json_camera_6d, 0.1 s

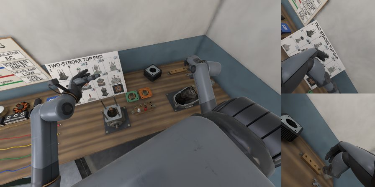R 337 -193 761, 13 13 98, -35 -92 17, 20, tips 16 28 123, 25 65 125, 6 65 125, -13 40 67. L -240 -94 521, 63 -59 51, 74 24 -63, 96, tips 17 13 122, 29 -106 123, 6 -107 125, -18 -107 121. Base. Camera 678, 0 -55 -83
{"right": {"position": [0.337, -0.193, 0.761], "rotation": [-0.930, 0.361, 0.074, -0.345, -0.924, 0.166], "gripper": 0.020, "thumb": [0.016, 0.028, 0.123], "index": [0.025, 0.065, 0.125], "middle": [0.006, 0.065, 0.125], "ring": [-0.013, 0.040, 0.067]}, "left": {"position": [-0.240, -0.094, 0.521], "rotation": [-0.250, -0.776, -0.579, 0.736, 0.236, -0.634], "gripper": 0.096, "thumb": [0.017, 0.013, 0.122], "index": [0.029, -0.106, 0.123], "middle": [0.006, -0.107, 0.125], "ring": [-0.018, -0.107, 0.121]}, "base": [0.000, 0.000, 0.000]}

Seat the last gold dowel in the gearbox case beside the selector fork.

{"right": {"position": [0.344, -0.205, 0.777], "rotation": [-0.961, 0.268, 0.062, -0.249, -0.944, 0.217], "gripper": 0.020, "thumb": [0.017, 0.028, 0.123], "index": [0.025, 0.066, 0.125], "middle": [0.006, 0.065, 0.124], "ring": [-0.013, 0.040, 0.067]}, "left": {"position": [-0.240, -0.094, 0.521], "rotation": [-0.250, -0.776, -0.579, 0.736, 0.237, -0.635], "gripper": 0.096, "thumb": [0.017, 0.013, 0.122], "index": [0.029, -0.106, 0.124], "middle": [0.006, -0.107, 0.125], "ring": [-0.018, -0.107, 0.121]}, "base": [0.000, 0.000, 0.000]}
